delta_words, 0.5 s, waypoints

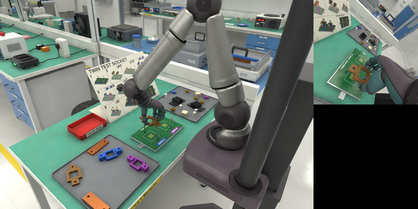R -20 556 766, 0 100 0, 61 0 79, 50, tips 15 16 124, 21 81 125, 4 81 125, -13 77 122, -28 77 110. Base. Camera 680, 1 53 85, 100 -1 0

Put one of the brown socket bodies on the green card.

R right 4 down 4 away 9 cw 1 close 16t500512498i500493500m500496499r500500500l500500500 B500500500
